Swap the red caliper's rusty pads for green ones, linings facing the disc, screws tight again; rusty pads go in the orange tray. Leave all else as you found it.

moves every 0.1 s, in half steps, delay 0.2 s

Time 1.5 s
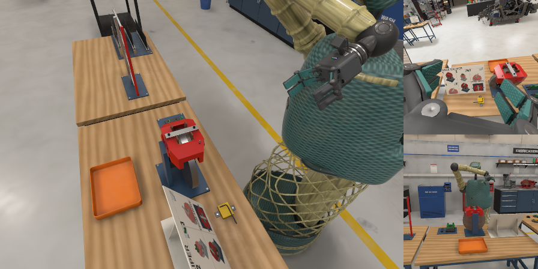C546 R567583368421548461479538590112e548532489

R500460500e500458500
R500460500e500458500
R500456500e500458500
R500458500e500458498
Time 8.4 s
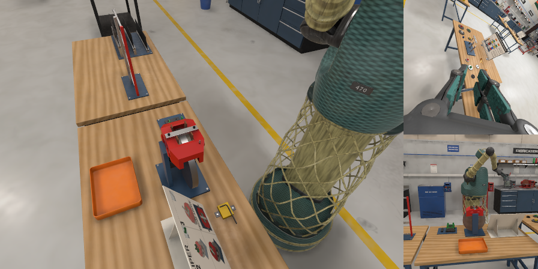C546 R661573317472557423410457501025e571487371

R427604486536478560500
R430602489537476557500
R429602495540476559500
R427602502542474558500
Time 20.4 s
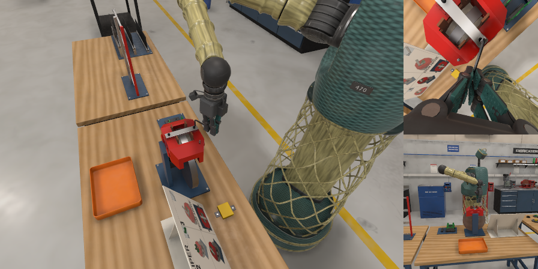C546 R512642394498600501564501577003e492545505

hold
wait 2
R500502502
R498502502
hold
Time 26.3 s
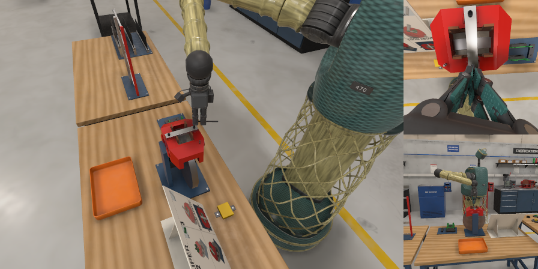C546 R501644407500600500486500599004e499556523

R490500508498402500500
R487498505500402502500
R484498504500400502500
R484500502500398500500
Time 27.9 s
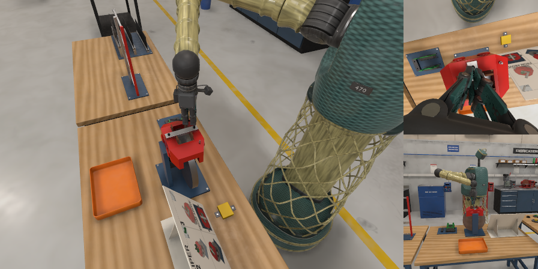C546 R491644407500600500501500400004e498555522

R511498483498392500500
R513498485498392500500e495498489
R516498488498390500500e496502493
R514496491498406498500e499502494
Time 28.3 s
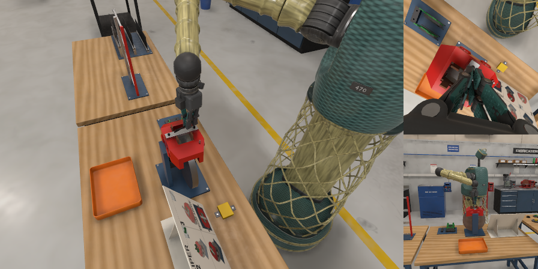C546 R493643403500600500578501438004e496552517

R509490494498448498500
R501484496498500500500
R494486499498556500500
R489494505500592500500
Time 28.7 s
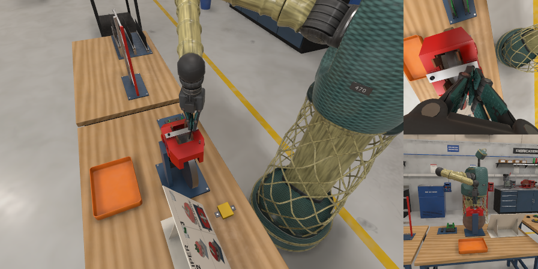C546 R495642402500600500599500486004e496552517

R488498509500604500500
R488500511500606500500
R492500512500606500500
R495498515502606502500e505512515
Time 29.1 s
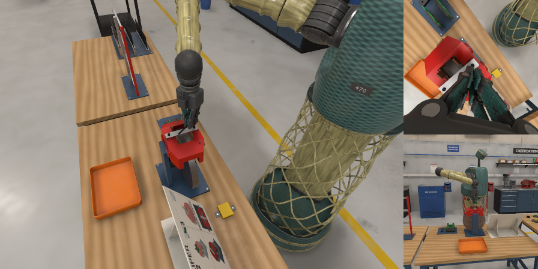C546 R492641403500600499570500428004e497552520

R498498517502606502500e506518519
R502500516500606500500
R504500516500606500500
R507498515500606500500
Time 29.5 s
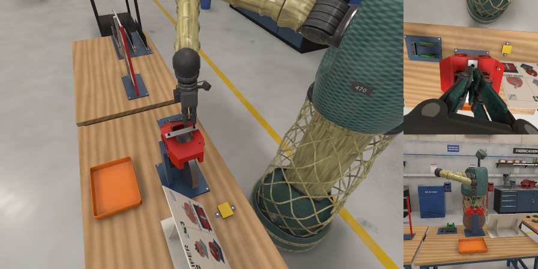C546 R491641406500600500508500400004e498555522

R511498514500604500500
R513500511500602502500
R514500509500602502500
R515498505500602500500
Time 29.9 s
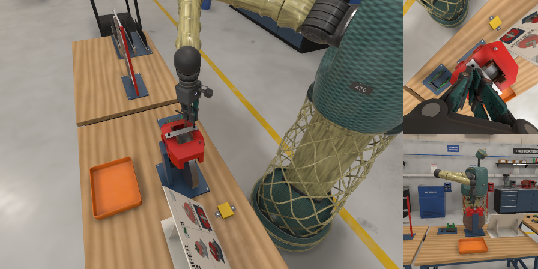C546 R493641410500600500429500430004e501558527

R517498502500604500500
R516500500500602500500
R518500498500598500500
R517500494500598500500
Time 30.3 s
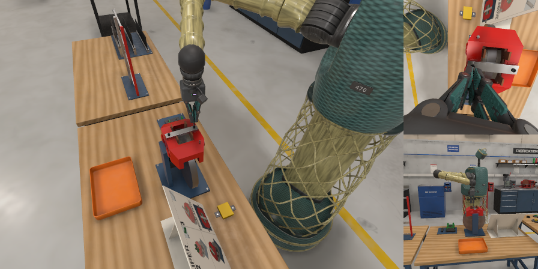C546 R496641411499600500400499498004e501559528

R514498491500596500500
R514498489500598500500e494500493
R511498487500600500500e493498489
R510500488500600500500
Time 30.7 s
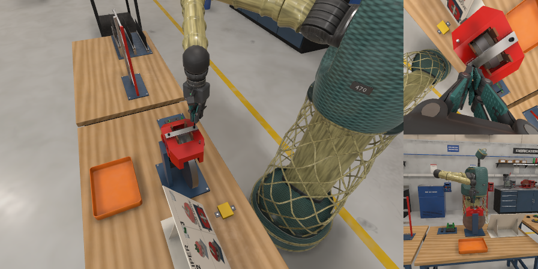C546 R499641410500600500423500564004e501558527

R507500484500600500500
R504500483500602500500
R500498484500600500500
R498498484500600500500
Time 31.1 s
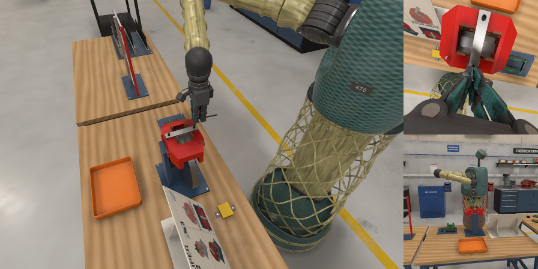C546 R500641407500600500487500599004e499555523

R496500484500594500500
R495502489500570500500
R497502495500544500500
R500502498500522500500
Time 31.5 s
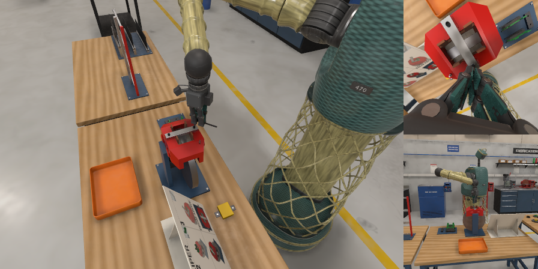C546 R500641404500600500554500584004e497552519

hold
hold
R502502500500498502500
R502506500
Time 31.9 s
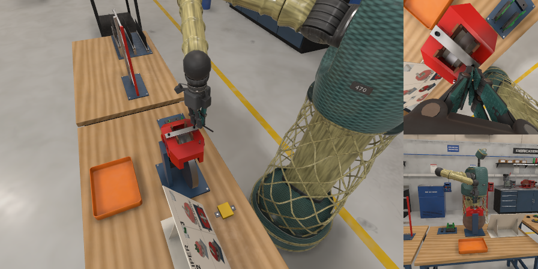C546 R499642403500600500566500576004e497552519

R504506499
R502506500
hold
hold
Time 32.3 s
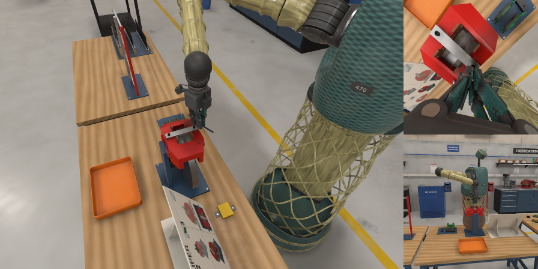C546 R499643403499600500565501576004e497552518

R502506500
hold
R504506501500494498500
R503506503500488498500
R503506503500486498500
R500506502502490498500
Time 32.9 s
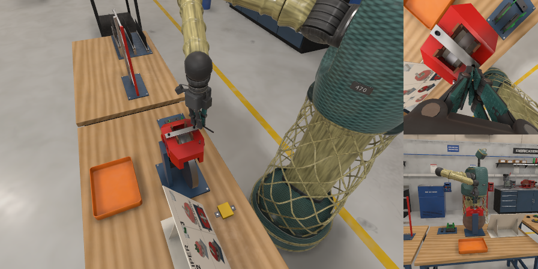C546 R500643403499600500563501578004e497552519

R498506498502508500500
R497508495500528500500e497504495
R497508495500530500500
R500508498500518498500
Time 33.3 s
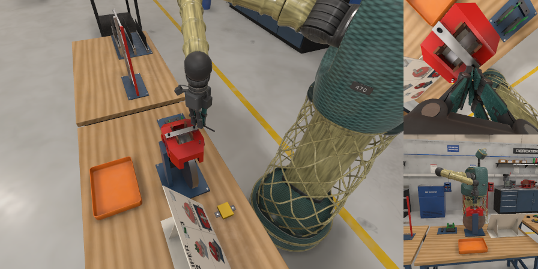C546 R499643403499600501563500577004e497552518

R502506502498498498500
R503508503498482500500
R502508502500484498500
hold
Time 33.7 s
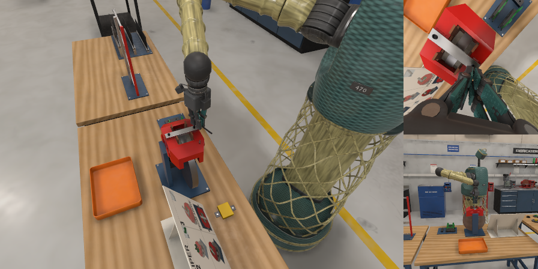C546 R499643403499600500569501573004e497553519

hold
R502506502
R503506503
R503506503500494500500
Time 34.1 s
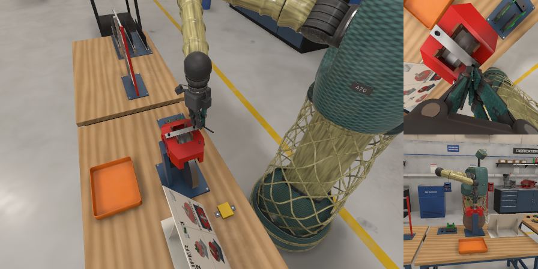C546 R499643403499600500565500576004e497552518

R501506504500488500500
R500506502500486498500
R500506500502490498500
R502506498502510500500
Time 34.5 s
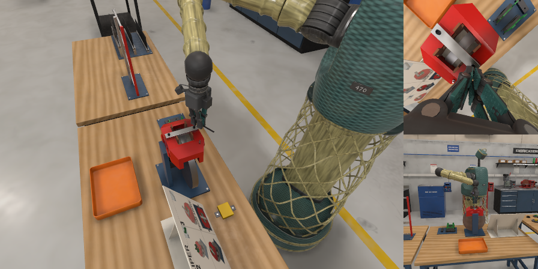C546 R500643403499600500562501579004e497553519

R501508496500528500500
R499508496500528500500
R500506500500516498500
R500506502500498498500
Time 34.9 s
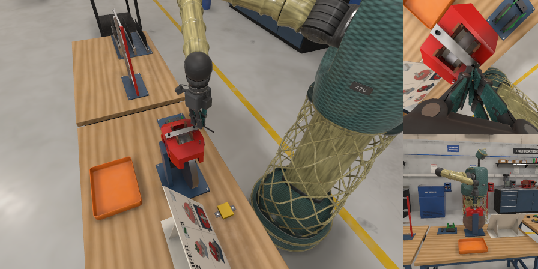C546 R499643403499600501568500573004e497552518

R502506502500484498500
R502508502500486500500
hold
R500506500500498498500
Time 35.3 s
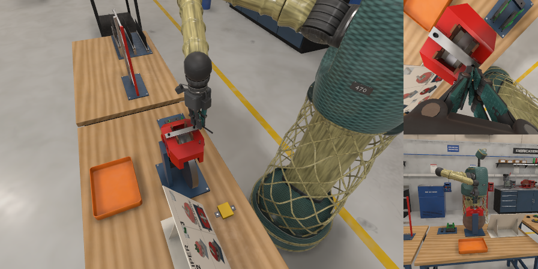C546 R499643403499600500566500575004e497552518

hold
hold
R500506502
hold
